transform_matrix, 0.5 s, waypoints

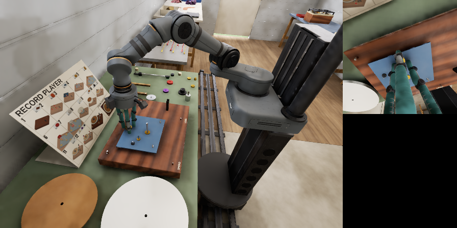R 591 207 93, 0 0 -100, 36 -93 0, 36. Base. Camera 370 729 651, 5 -75 -66, -99 -12 6
matrix: 0.932 0.361 0.000 0.591 0.361 -0.932 0.002 0.207 0.001 -0.002 -1.000 0.093; gripper: 0.036
base: 0.000 0.000 0.000

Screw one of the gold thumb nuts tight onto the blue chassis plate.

matrix: 0.085 0.996 -0.001 0.591 0.996 -0.085 0.002 0.206 0.002 -0.001 -1.000 0.093
